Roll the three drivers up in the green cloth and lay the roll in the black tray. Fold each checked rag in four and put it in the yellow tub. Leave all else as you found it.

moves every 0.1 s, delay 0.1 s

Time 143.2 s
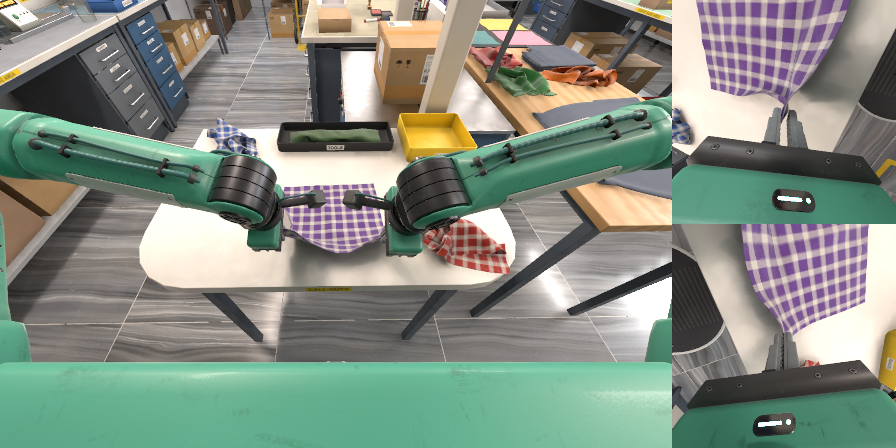C553 R530604325494594533503467594002e624534314 L474605328500595532499532405010e382539316 E500552

R502492507495500499500 L496493504495500500500
R502491509493500499500 L495492506493500500500
R501491511493500500500 L495491506493500500500
R501491512493499500500 L495491507493500500500
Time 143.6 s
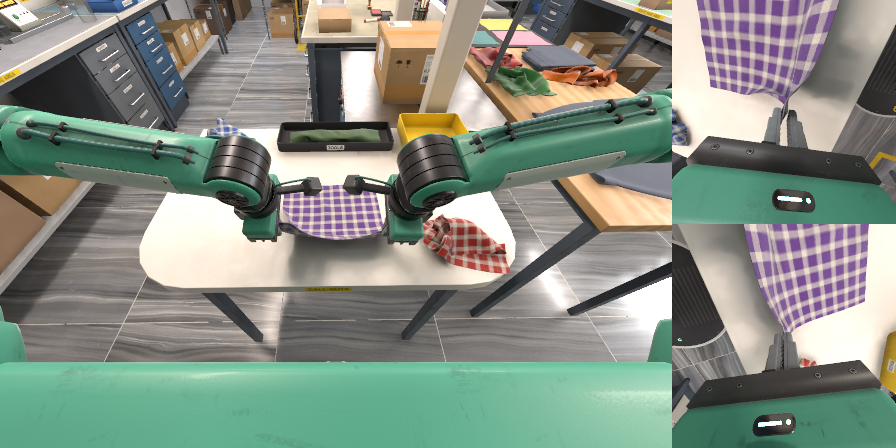C553 R531601328495597525503475597002e626532313 L473603330500597525499525403010e380538314 E500552

R501491512493499499500e499496500 L496491508493500500500
R501492514493500499500e496497502 L497492510493500500500
R500493516493500499500e496499503 L498493512492500500500
R500495518492500500500e495502504 L498494515492500500500
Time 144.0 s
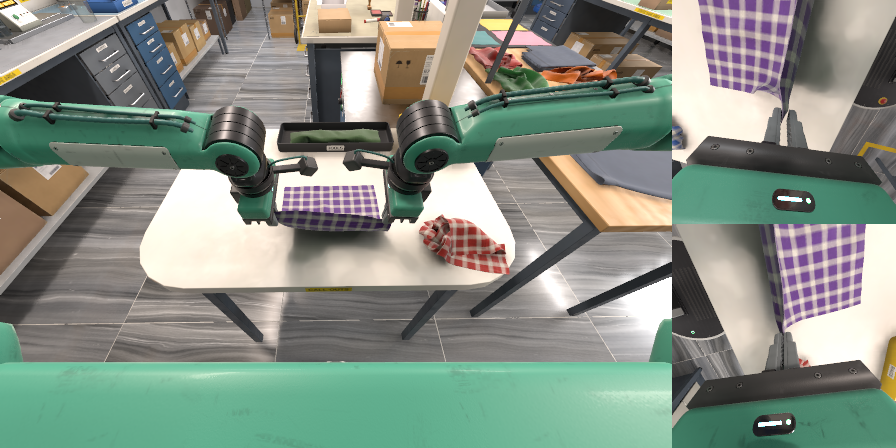C553 R531598334495599514502486599002e625532314 L471600335500599514499514401010e379538314 E500552

R500494520491500500500 L498493518492500500500
R500494522491499499500 L498493519491500501500
R499495523491499499500 L498495520491500501500
R499496524491500499500 L498496521491500500500
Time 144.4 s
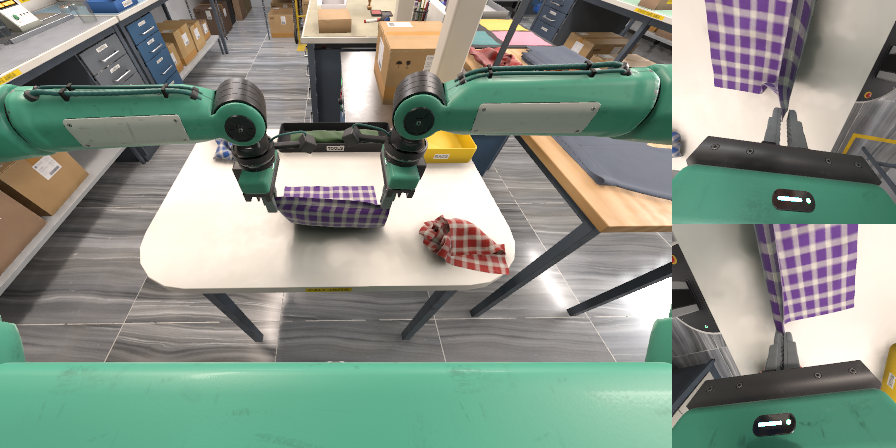C553 R531596344496600501501499600002e622533316 L471597342500600501499501400010e382538316 E500552

R500497523491500499500 L498497520491500500500
R500500522492500499500 L498500520491500500500
R500503521492500499500e483505511 L498502520492500501500
R500506522491499499500e481507512 L498506520492500501500
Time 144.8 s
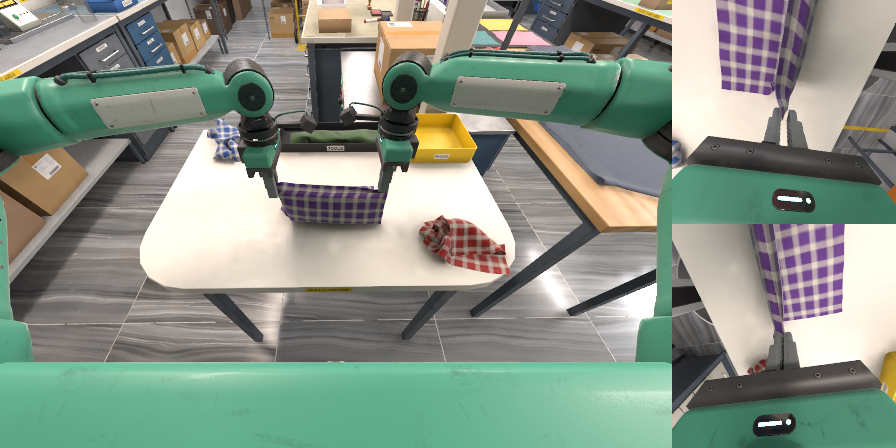C553 R530596354496599488501512599002e616535320 L470597352500599487499487401010e386540319 E500552

R499508522491499499500e481510512 L498509520491500500500
R500511522491500499500e479513513 L498511520491500500500
R500513521492500499500e479512512 L498511519492500501500
R500513518492500499500 L498511517492500501500
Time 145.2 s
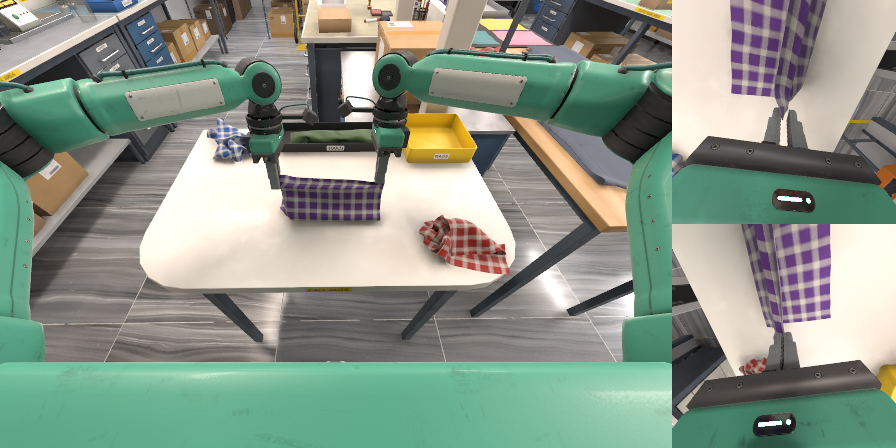C553 R530600363497596474500526597002e608539325 L470601360500596474499474404010e393544323 E500552

R500512515493500499500 L498511515493500500500
R500512513493500499500 L498512513493500500500
R500513512493500499500 L499511511493500501500
R500515511493500498500 L499513511493500501500
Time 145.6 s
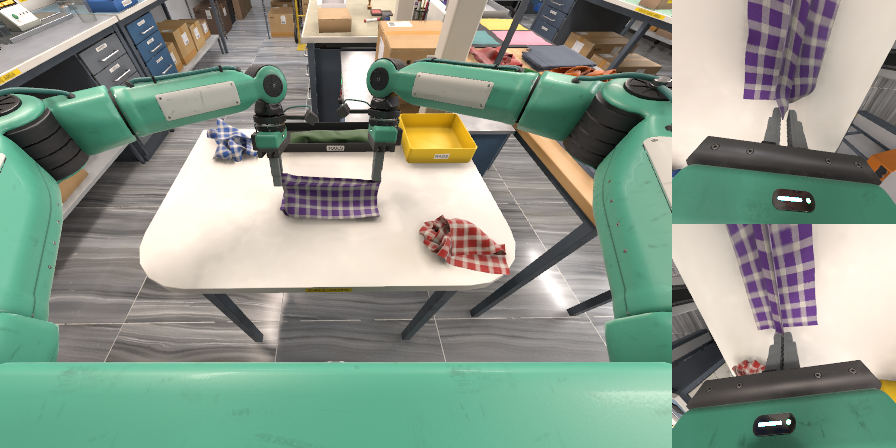C553 R530606370498593463500537593002e600545329 L469606367500593463499463407010e399548327 E500552

R500515510493499498500 L498514510493500501500
R500514509493499499500 L498513508493500500500
R500513507494500499500 L499511507495500500500e517509508
R501510505496500499500 L499508505496500501500e514505505
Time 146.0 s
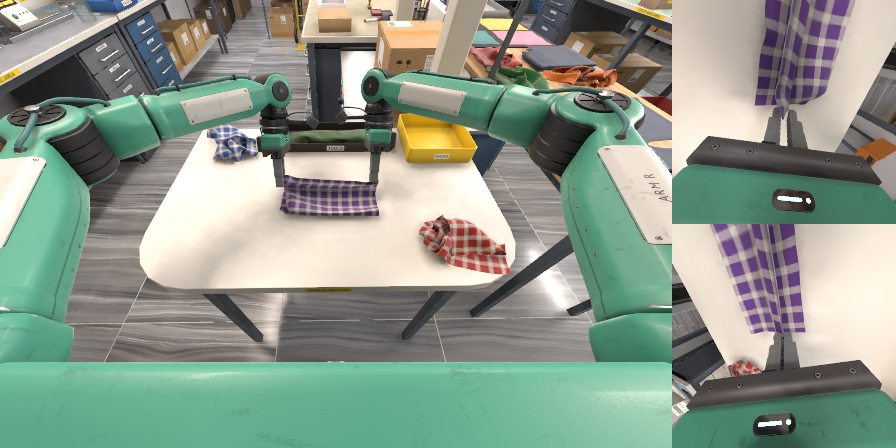C553 R530612375499588453500547588002e592551332 L469612372500588453499453412010e406553330 E500552

R501506503498500499500 L499505503
L500502500499500500500
L499500499
hold
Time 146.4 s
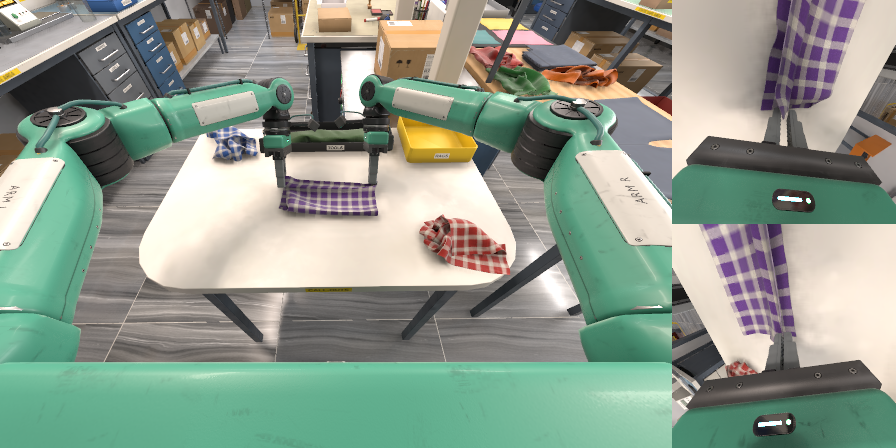C553 R529614376499587450501550587002e590552332 L469614373500586450499450414010e408554330 E500552

hold
hold
R501496497501500500500 L499496497502500501500
R501491495503500500500 L499491495504500501500
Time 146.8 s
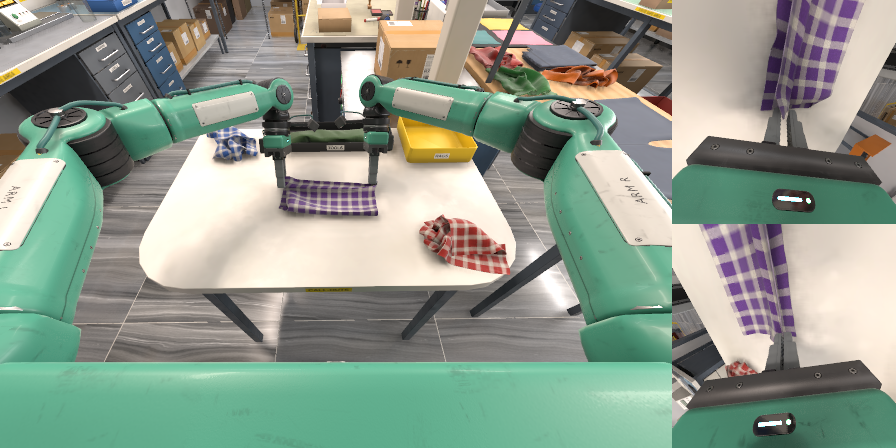C553 R529614376499587451501549587002e590552332 L469613373500587450500450413010e407553330 E500552

R501485491507500499500e510485498 L499484492507500502500
R501480489509500499500 L499480490509501502500
R501476487510500500500 L498476488511501502500
R501476486511500500500 L499475487511500502500
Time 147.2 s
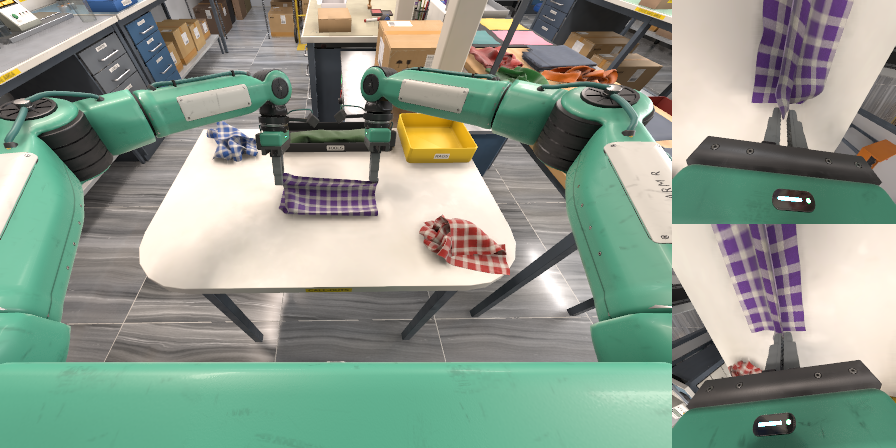C553 R529607372499592461501539592002e598545330 L469606369498592461500461408010e401548327 E500552

R501477486512500499500 L499475487511500503500
R501477486511500499500 L499477487511500503500e488481492
R501478485511500500500 L499478486511501503500e488480491
R501480484511500500500 L498479485511501503500
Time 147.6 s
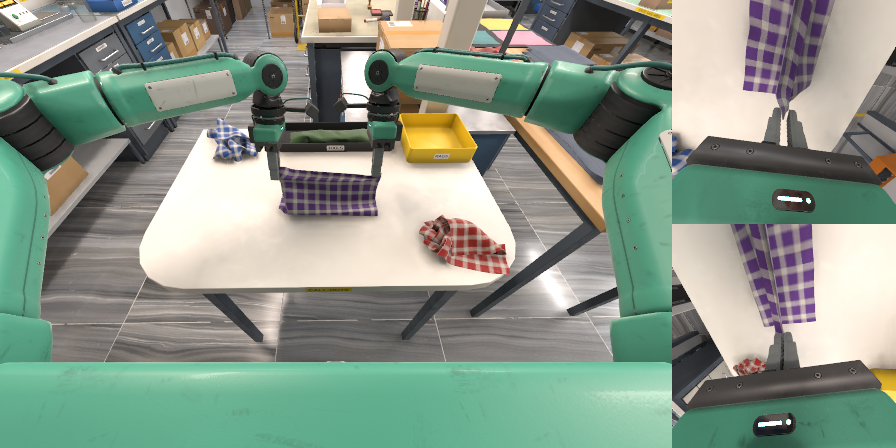C553 R529598367499597476501524597002e606537326 L468597364494597476501476403010e395540324 E500552

R501480483511500499500e514482490 L499480484511501504500
R501480483511500499500e513482490 L499480484511501504500
R501481483511500500500e512484490 L499481485511501504500
R501483484510500500500 L499482486510501504500
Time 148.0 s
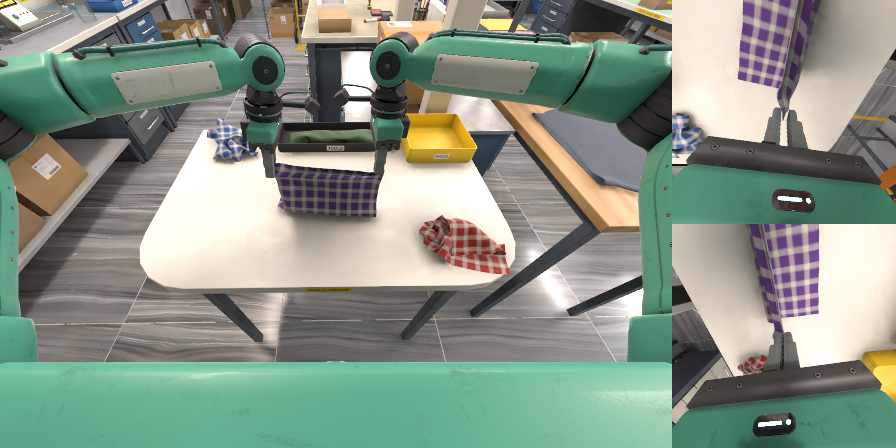C553 R529590361499600492501508600002e612530321 L468590358489599492500492400010e391533320 E500552

R502488487508500499500 L499486489507501503500
R501492491505500499500 L499491492505501502500
R501495495 L499496495503500501500
R501497498 L499498498
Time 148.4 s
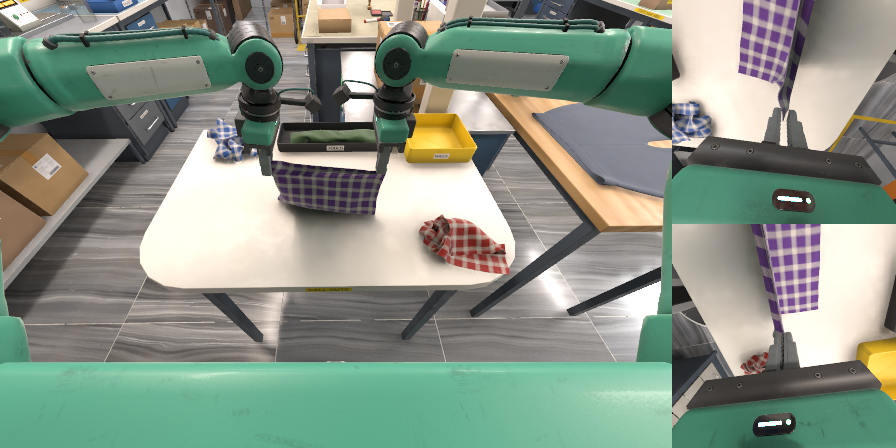C553 R529586357500600499501501600002e614527319 L468586355486599500499500400010e389530319 E500552

R501499499501500500500
hold
hold
hold
L499499498500499501500
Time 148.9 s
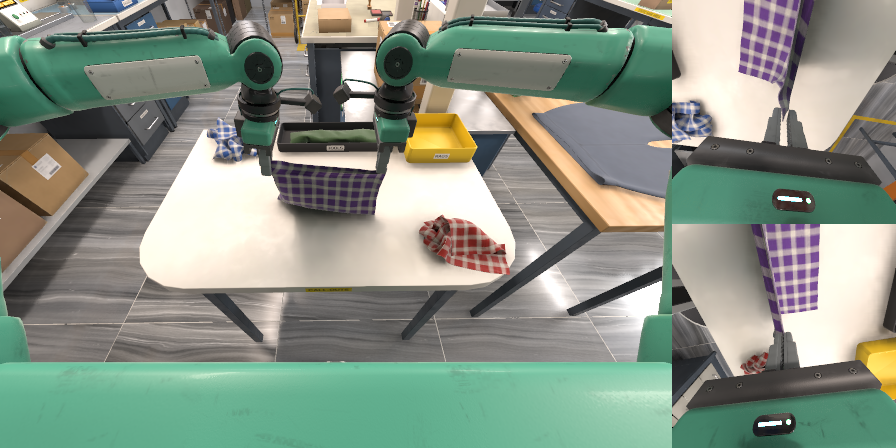C553 R529586357499600500501500600002e615527319 L468586355487599500499500400010e389530319 E500552

L499500498501497500500
R501499498 L500500498501493500500
L500501498501490500500
L499502497502488500500
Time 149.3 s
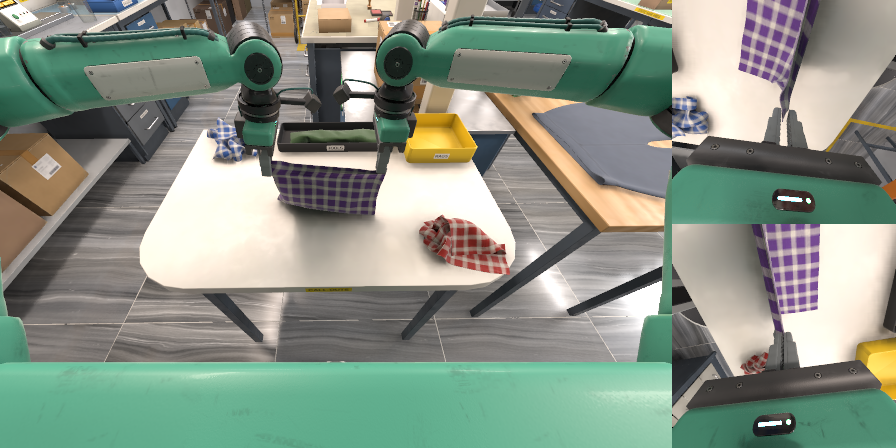C553 R529587357499600500501500600002e615527319 L468586355487599499509500400010e389530319 E500552

R501498498 L499503497502486499500
R501498497 L500503497502484499500e499498499
L500503497502482500500
L500503497503481500500
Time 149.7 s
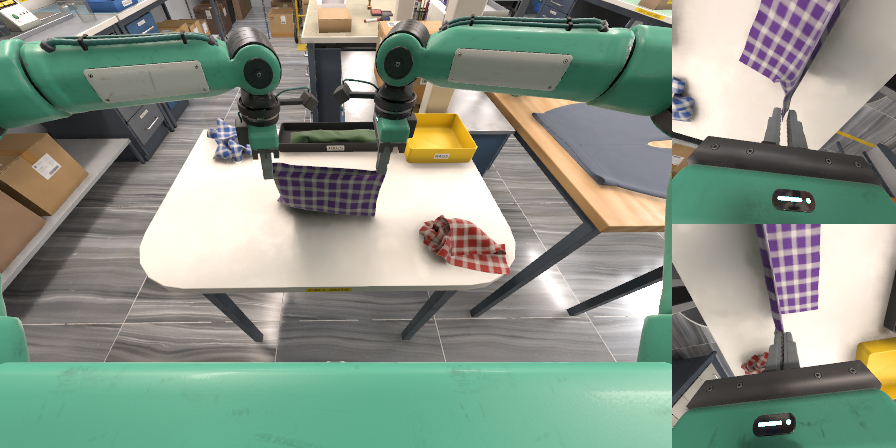C553 R529586357499600500501500600002e615527319 L468588354488599499531503405010e389530318 E500552

R501499497 L500503497503480499500
L500503497503480499500
L500504496502481499500
R501499498 L499504496502481499500
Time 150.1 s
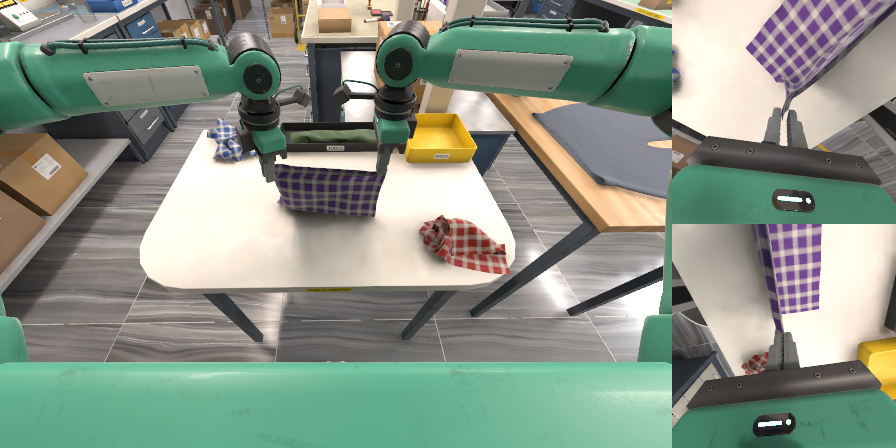C553 R529586357499600500501500600002e615527319 L468590354489599499556505418010e388530318 E500552

L499503497502482499500e497499498
R501499498 L500503497502483499500
L500502497502485500500
R501499497 L500502498502488500500
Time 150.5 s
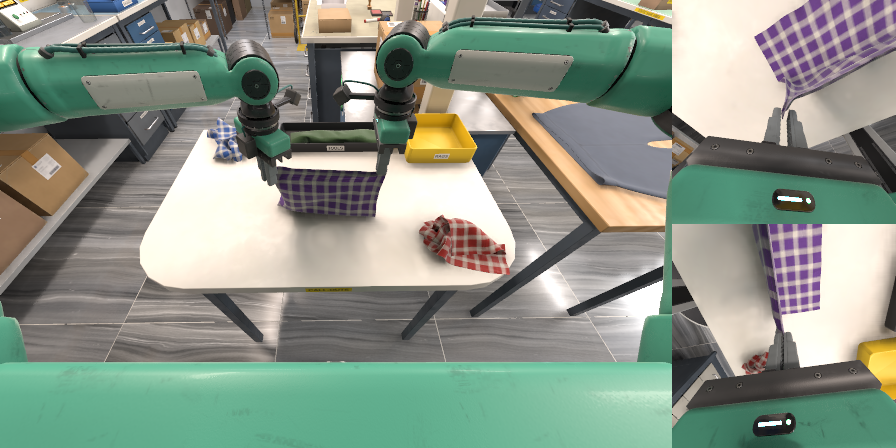C553 R529587356499600500501500600002e615527319 L468591353491600499575506434010e387530317 E500552

L499501498502490500500
L499501498501493500500
hold
hold
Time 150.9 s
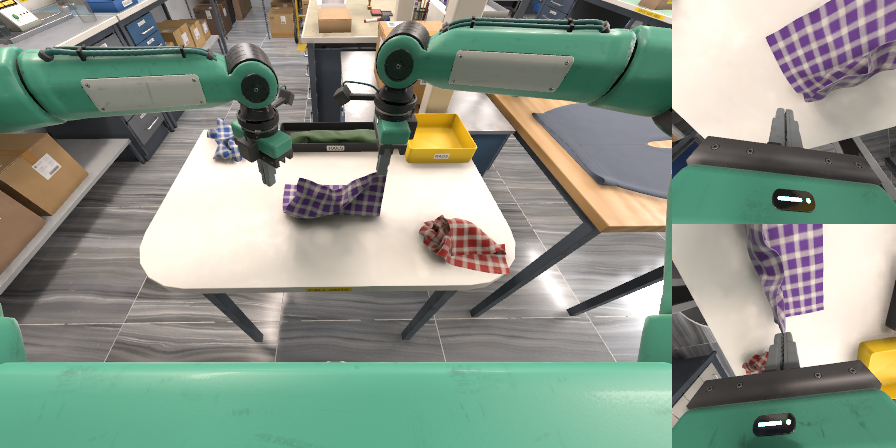C553 R529587356500600500501500600002e615527319 L468592353491600500581507442001e387530317 E500552

hold
hold
L500499499
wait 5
L501500499500499499506
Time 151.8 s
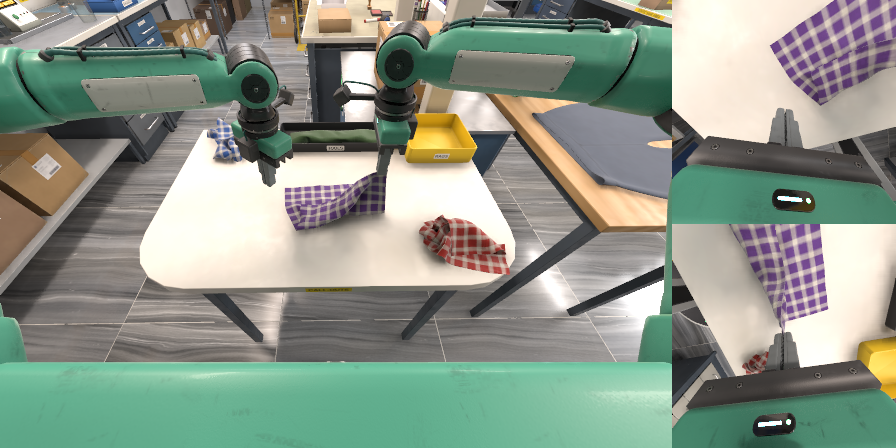C553 R529587356500600500501500600002e615527319 L468592353491600500581507442001e387530317 E500552

L501500499499499497507
L502501498499498495500
L502502498499496493509
L503504498498495491500
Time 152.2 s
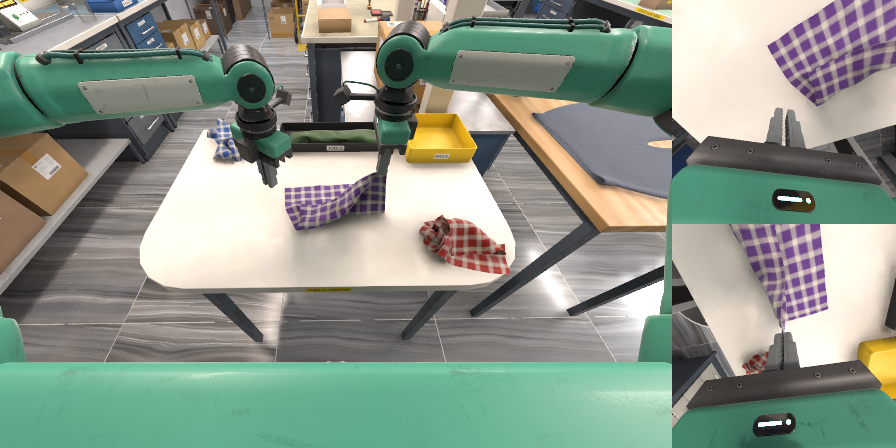C553 R529587356500600500501500600002e615527319 L469593353498600498583501445010e384532316 E500552

L504505498498494489503
L505505499497493487500
L505505498497492486503
L505506498497492485500
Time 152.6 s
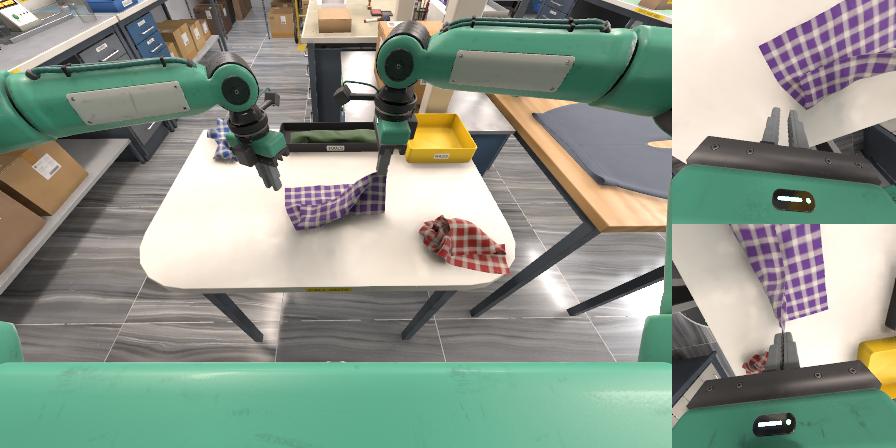C553 R529587356500600500501500600002e615527319 L471595352516599494587483454016e378539313 E500552

L506506498497492484504
L507506499497491484500
L507507499497491483503e484518487
L507507499496491483500
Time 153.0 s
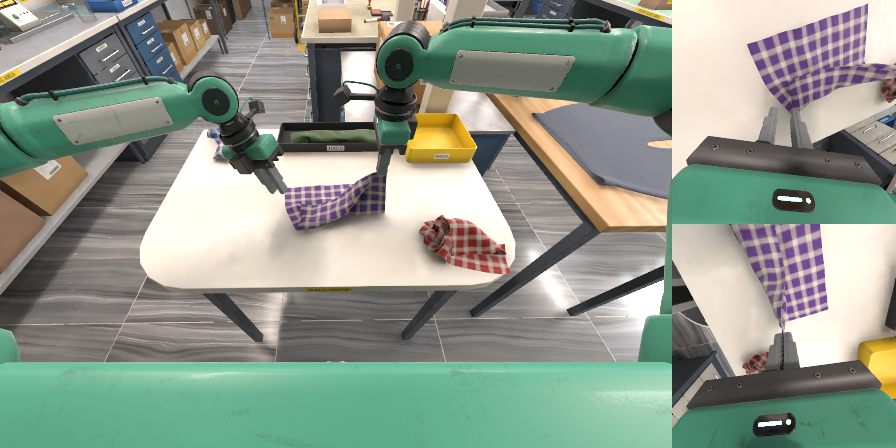C553 R529587356500600500501500600002e615527319 L474598352540592493585460466023e371547308 E500552

L506507499496491483503
L506506499497492484500
L506506499497492485503
L506506499497492486500
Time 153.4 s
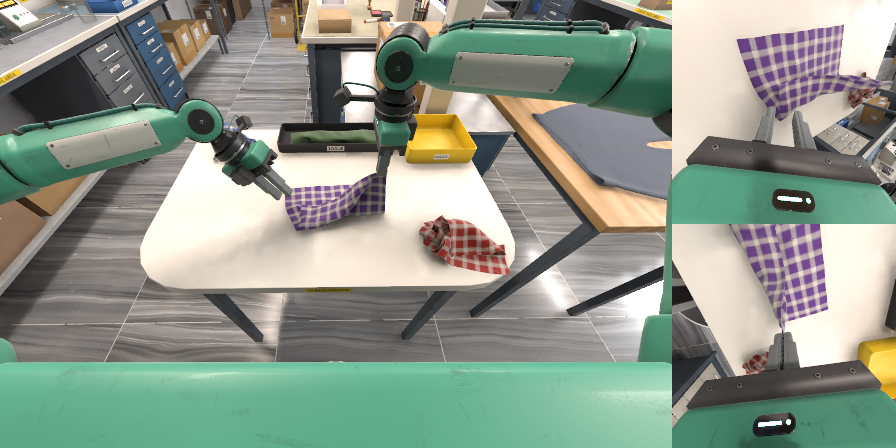C553 R529587356500600500501500600002e615527319 L476602352561579495577439480029e366555302 E500552

L505506499498493487503
L504506499498494489500
L504506499498495490500
L504506499498496492500
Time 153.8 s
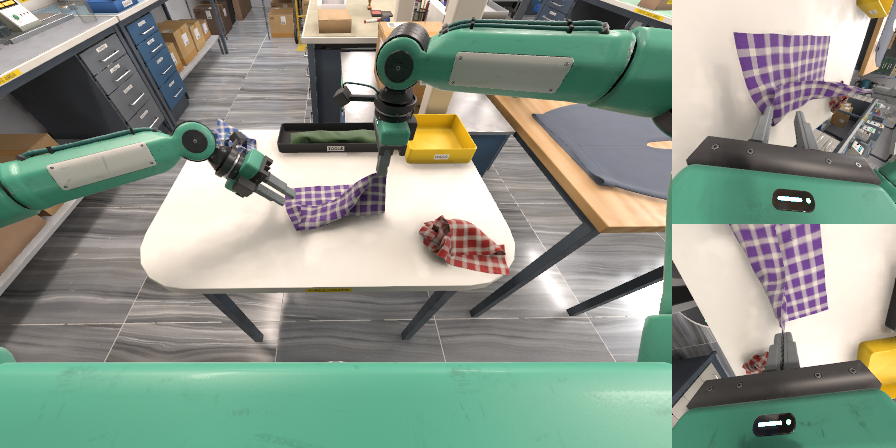C553 R529587356500600500501500600002e615527319 L478605352574567498567426489032e362562297 E500552

L504506499498497494500
L504506499498498495500
L504507499498498495503
L504507500498498496500
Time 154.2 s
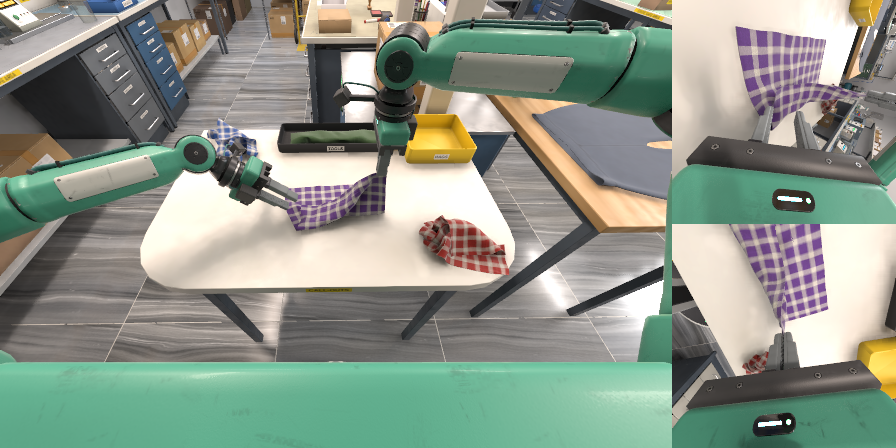C553 R529587356500600500501500600002e615527319 L479608352579561499561421494035e362566296 E500552

L504508499498498496500
L504507499498498496500e502507501
L504507498498499497500e501505501
L503505499499499498500
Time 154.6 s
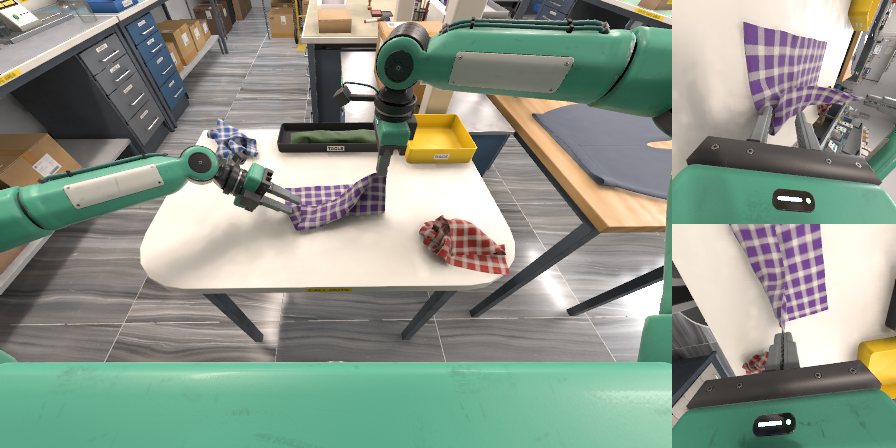C553 R529587356500600500501500600002e615527319 L481611352583556499556417498035e362568296 E500552

L503505499499499498500
L502503499
L502502499500500499500
L501500499
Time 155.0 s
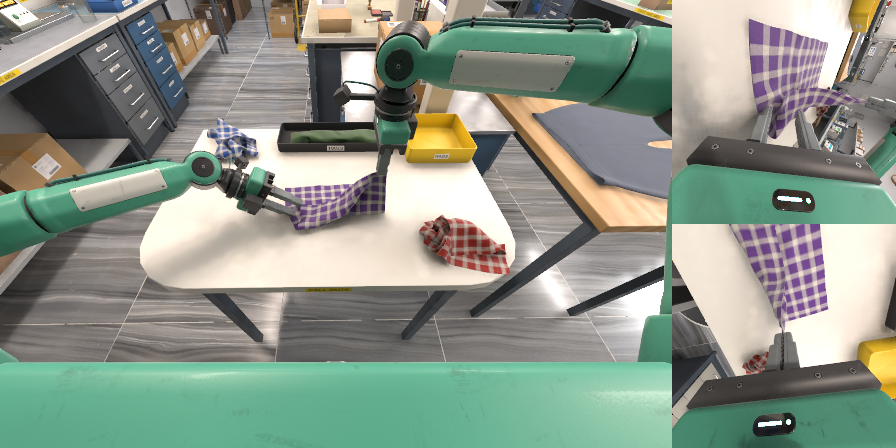C553 R529586356500600500501500600002e615527319 L482613352584554499554416499035e362570296 E500552

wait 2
L501500499
L502500499
L504500500
L505500500
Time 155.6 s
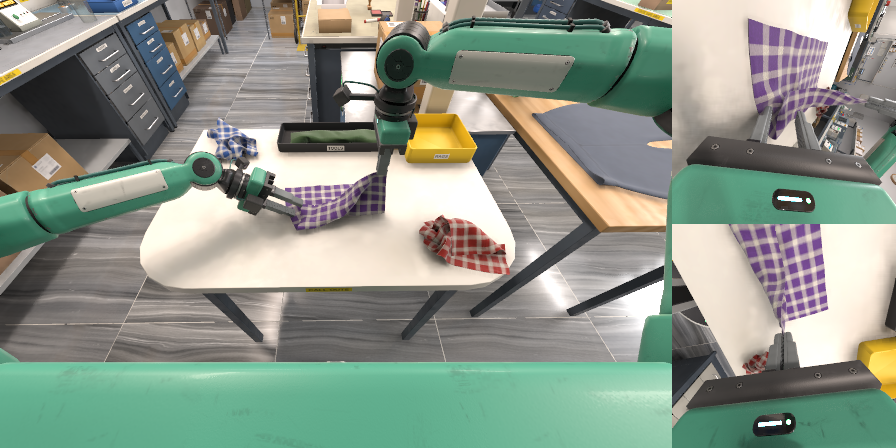C553 R529587356500600500501500600002e615527319 L482613352584554499554416499034e363570296 E500552

L506500500
L507500500
L507501500
L508501500
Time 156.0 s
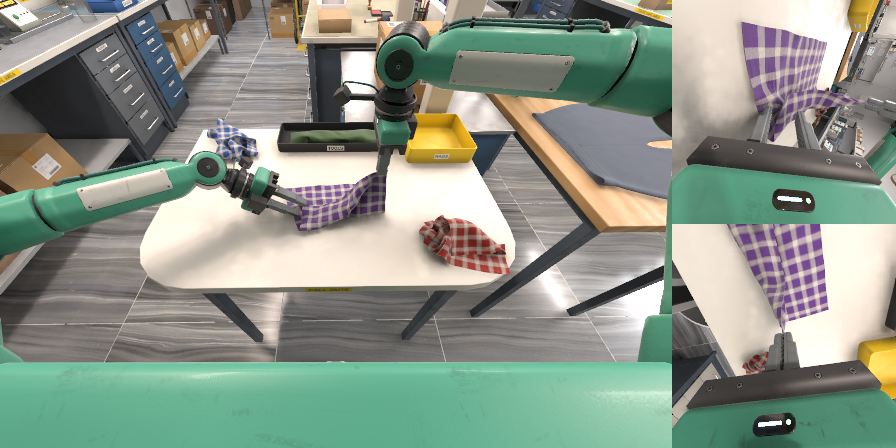C553 R529587356500600500501500600002e615527319 L485613353584554499554416499034e364570298 E500552

L508500499
L508500499
L507501500
L506501500
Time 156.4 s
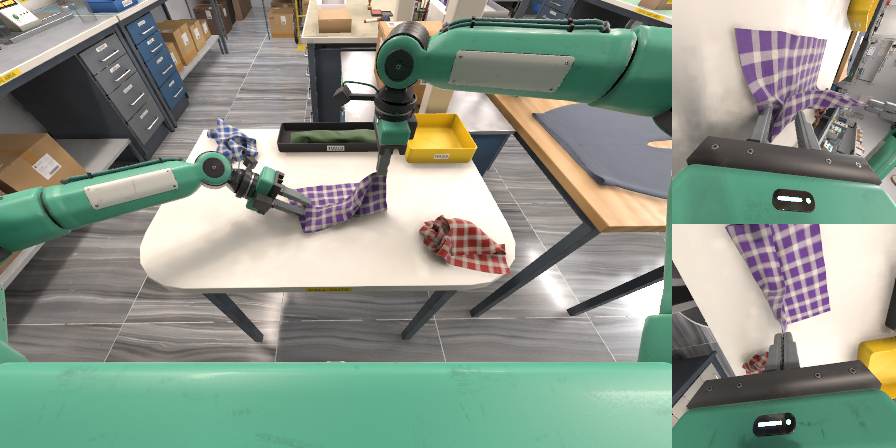C553 R529587356500600500501500600002e615527319 L487613353584554499554416499034e365571300 E500552

L505500499
L504500499
hold
hold
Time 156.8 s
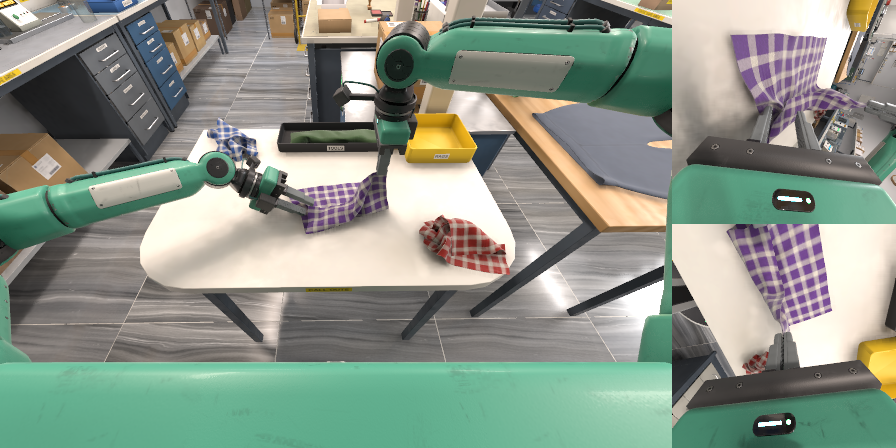C553 R529587356500600500501500600002e615527319 L489613353584554499554416499035e366571300 E500552

hold
L501500499
L501499499
L501498498
L502498498
L503498498
L504498498
L506499498
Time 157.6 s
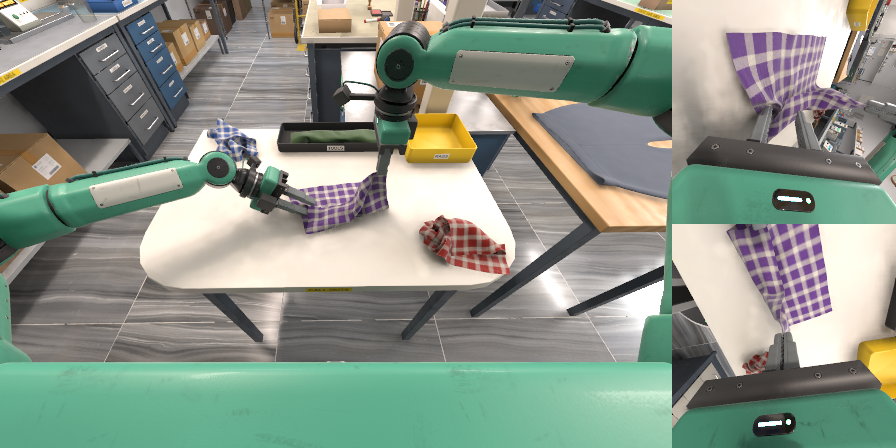C553 R529586356500600500501500600002e615527319 L490612353584554499554416499035e367570301 E500552

L507499498
L508499498
L508499498e505498506
L507499498e503496505
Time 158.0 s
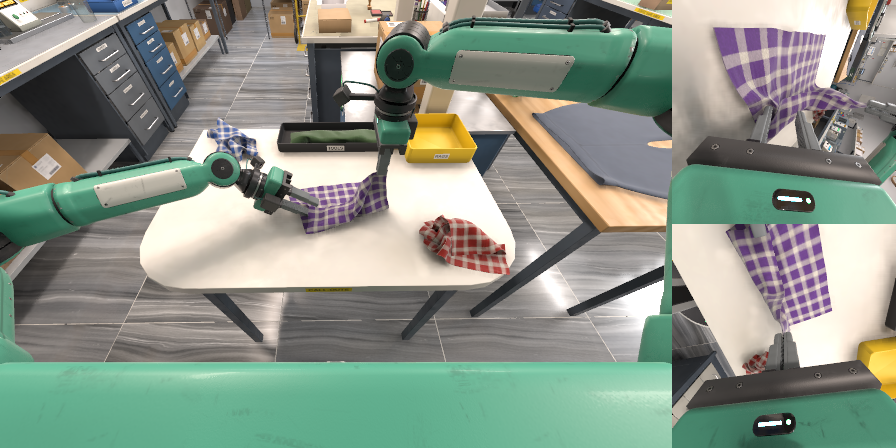C553 R529587356500600500501500600002e615527319 L492612352584555499555416499035e368570303 E500552

L505498498e503499504
hold
hold
hold
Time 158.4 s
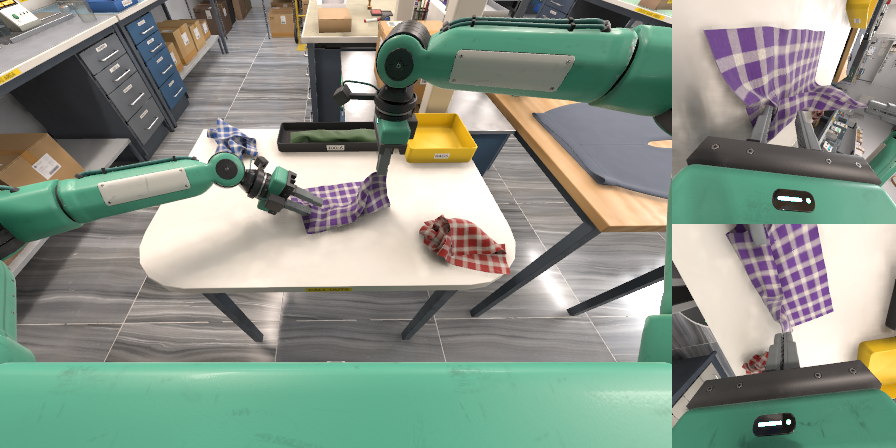C553 R529586356500600500501500600002e615527319 L494612352584555499555416499035e369569303 E500552

hold
L500500499500500500494
hold
L501499499
hold
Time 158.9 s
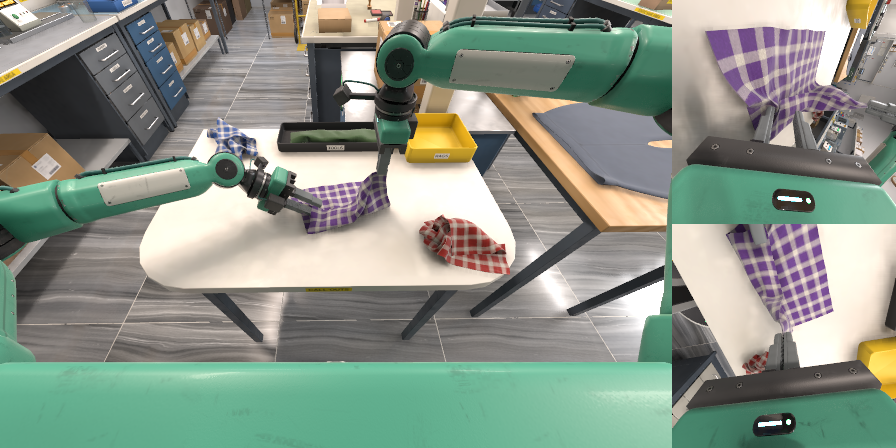C553 R529586356500600500501500600002e615527319 L494612352584554499554416500029e369569303 E500552

hold
L501500499500500500494
hold
hold
L501499499500500500494
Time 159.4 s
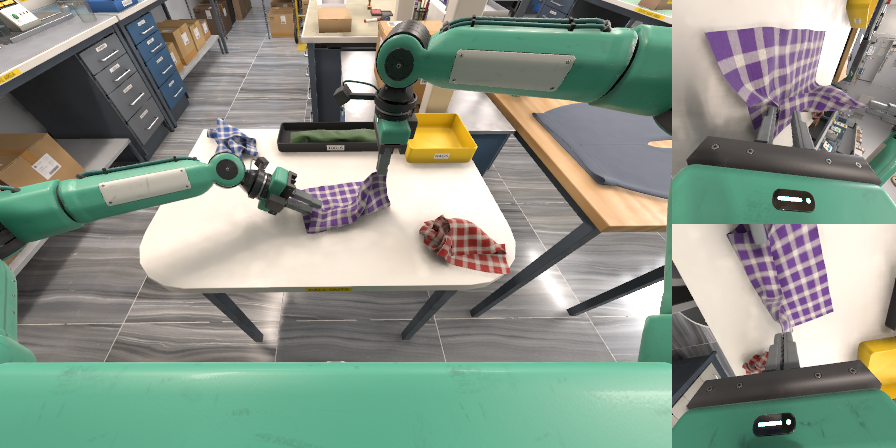C553 R529586356500600500501500600002e615527319 L494612352584554499554416500023e369569304 E500552

hold
L501499499500500500494
L502500499
L502500499500500500497
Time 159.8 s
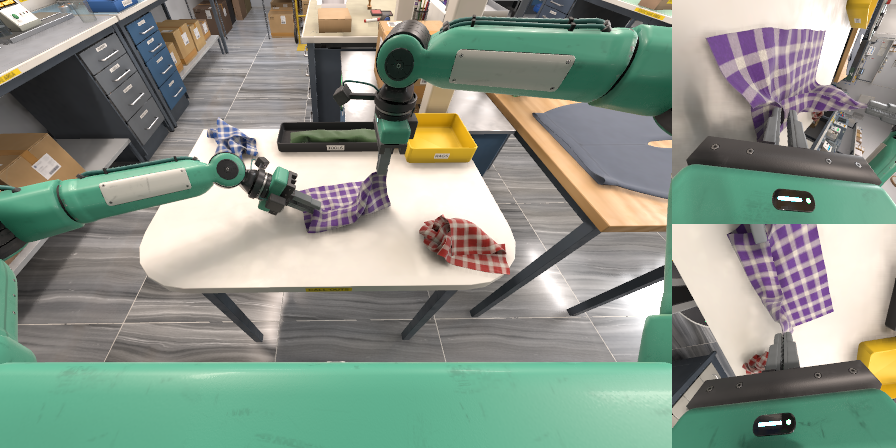C553 R529586356500600500501500600002e615527319 L495612352584554499554416500006e369569304 E500552

hold
L501499499500500500495
hold
L502499498
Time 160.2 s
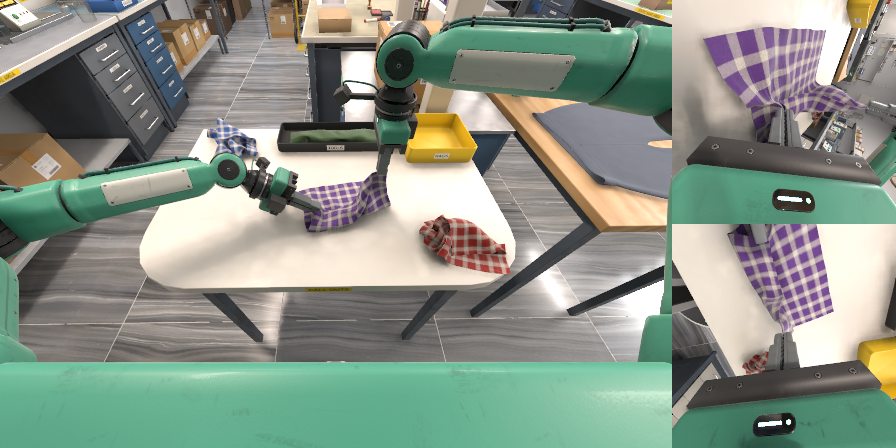C553 R529586356500600500501500600002e615527319 L495612352584554499554416500002e369570304 E500552

hold
L501499499
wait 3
R501499500 L499497499501500500500
R501498500 L497495500502501499500
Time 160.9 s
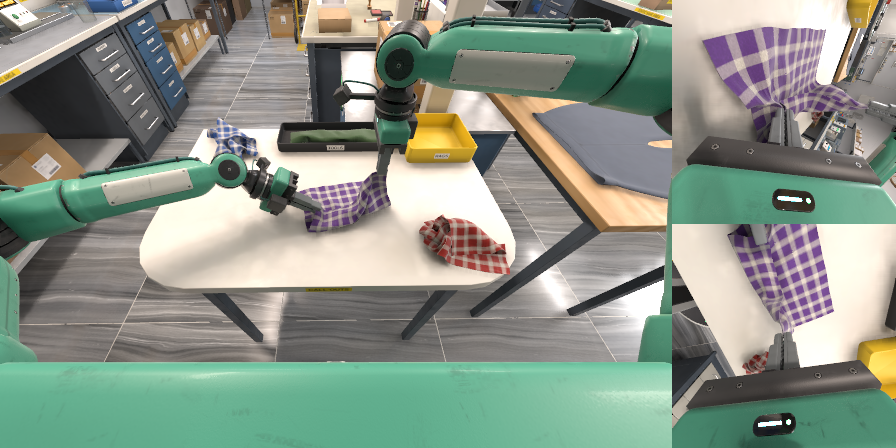C553 R529586356500600500501500600002e615527319 L495612352584554499554416500002e369569304 E500552

R500497501 L494491502504502499500
R500496502501500500500 L491488502505503499500
R500496503 L490484503506504498500
R501495504502500500500 L489482503507504497500
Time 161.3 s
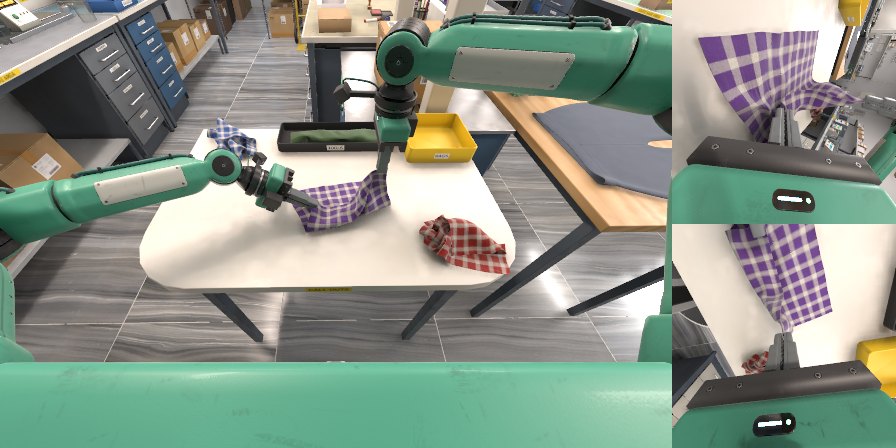C553 R529585357500600501501500600002e615527319 L492608353585553500553415493002e367570301 E500552

R501495505 L488480504508504497500
R501494505502500500500 L488480505508505497500
R501494505 L489480505508505497500
R501494506502500500500 L490481506508505497500e496497496
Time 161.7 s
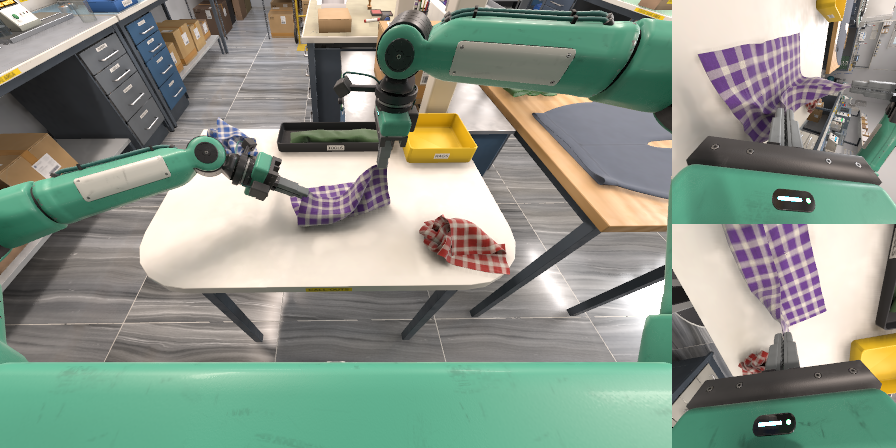C553 R529583360500600503501497600002e615526319 L487600355587549499548414480002e364570298 E500552

R500493507 L491481507509504498500e498497498
R500492507 L492480509509504498500e500499500
R501491509502500500500 L492479511510504497500
R501489511 L492477514511505497500
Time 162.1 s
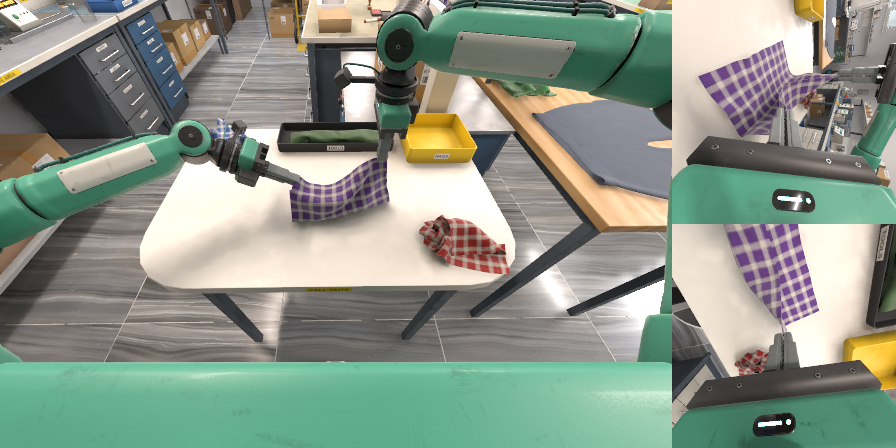C553 R529581363500600504501496600002e613525319 L483592359589545500543416466002e363569297 E500552

R500487513502500500500 L491476516512505497500
R500486514502500500500 L491475518513505497500
R501486514503500500500 L492474519513506497500
R501485514 L492474518513506497500
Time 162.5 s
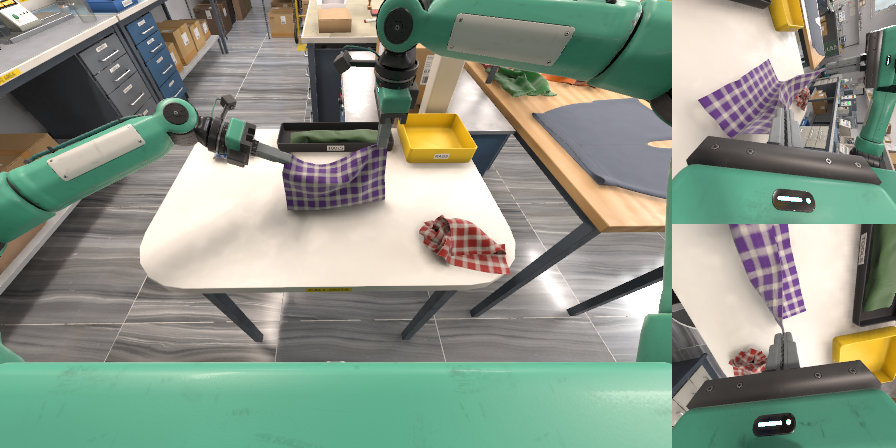C553 R529576369500600507501493600002e611523319 L479582366591541501535422449002e365570299 E500552

R501485515502500500500e491493502 L492475519513505497500
R500486514503500500500 L493476518513505497500
R500487513503500500500 L494478517512505497500e509498511
R501487512502500500500 L495480515511505497500
